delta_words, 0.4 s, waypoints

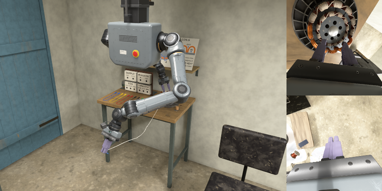R -209 722 994, -40 84 -37, -83 -16 53, 3. L 222 728 1936, 33 94 -8, 90 -34 -26, 44. Base. Camera 869, 0 37 93, 100 0 0

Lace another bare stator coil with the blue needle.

R right 47 down 6 away 90 tipaway 2 cw 4 close 2 L left 1 tipaway 0 B500500500
